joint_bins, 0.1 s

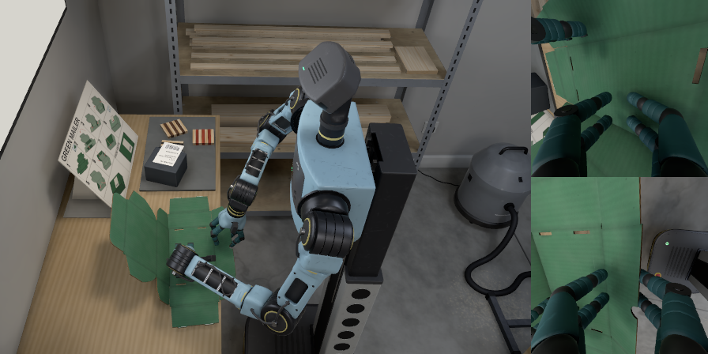R joints 19 40 -71 124 15 -86 -112, 307 -96 32, 27 3 -96, -96 -11 -27, 33, tips 19 -23 131, 19 26 132, -19 27 132, -19 -23 131. L joints 11 10 -31 90 43 -73 -57, 422 -9 26, 6 -58 -81, -8 81 -58, 19, tips 19 17 131, 19 -18 131, -19 -18 131, -19 18 131. Torso joints 787. Base. Camera 270 917 1324, -6 -71 -70, -100 2 6

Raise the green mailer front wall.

134 122 134 119 145 121 122 41 128 128 128 128 128 128 128 128 128 128 128 128 128 128 128 128 128 128 128 66 128 128 128 128 128 128 128 128 128 128 128 128 128 128 128 128
